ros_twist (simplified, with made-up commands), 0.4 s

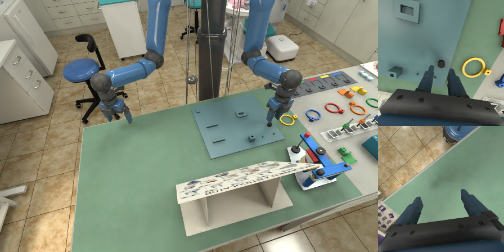R 492 -397 83, 0 0 -100, 0 100 0, 94. L 383 340 70, 2 1 -100, -45 89 0, 35. Base. Camera 1016 54 761, -61 -13 -79, -15 99 -4

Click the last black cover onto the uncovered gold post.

right_twist: {linear: {x: 0.000, y: 0.000, z: 0.000}, angular: {x: 0.00, y: 0.00, z: 0.00}}
right_gripper: {position: 0.094}
left_twist: {linear: {x: -0.004, y: -0.004, z: -0.022}, angular: {x: -0.02, y: 0.02, z: -0.01}}
left_gripper: {position: 0.035}
cmd_vel: {linear: {x: 0.000, y: 0.000}, angular: {z: 0.000}}
